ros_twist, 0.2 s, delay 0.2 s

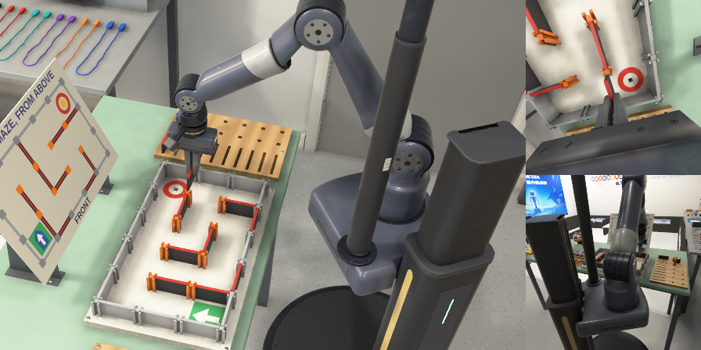R 287 432 87, 0 0 -100, 53 85 0, 5. Base. Camera -840 743 1168, 67 -30 -68, -35 -94 7

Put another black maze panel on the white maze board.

twist: {linear: {x: -0.001, y: 0.002, z: -0.083}, angular: {x: 0.00, y: 0.00, z: 0.00}}
gripper: {position: 0.000}
cmd_vel: {linear: {x: 0.000, y: 0.000}, angular: {z: 0.00}}
